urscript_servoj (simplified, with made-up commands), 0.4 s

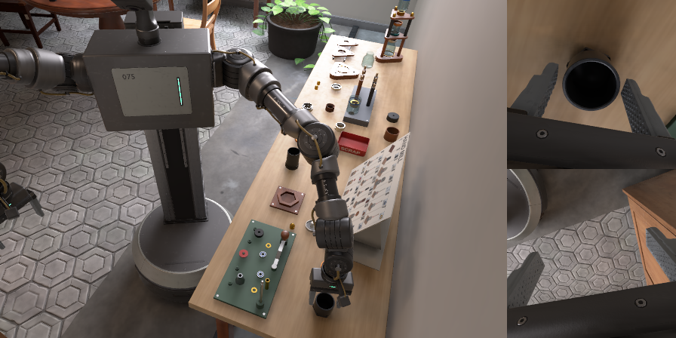R joints -48 140 31 119 -51 14 102, 458 -357 960, 0 0 -100, 83 -56 0, 110. L joints 84 34 -120 45 -53 19 -82, 655 467 770, 13 -3 -99, -21 -98 0, 69. Torso joints 711. Base. Camera 1087 178 1764, -70 10 -70, 11 99 3
right: servoj([-0.8333, 2.4436, 0.5406, 2.0828, -0.8865, 0.2469, 1.7766])
right: rq_move(0)
left: servoj([1.4614, 0.5942, -2.1031, 0.7828, -0.9183, 0.3251, -1.4335])
left: rq_move(95)
set_torso([0.711])
set_base([0.000, 0.000, 0.0000])

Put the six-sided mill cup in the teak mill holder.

left: servoj([1.4322, 0.5802, -2.1066, 0.7489, -0.8948, 0.3328, -1.4387])
set_base([0.000, 0.000, -0.0004])
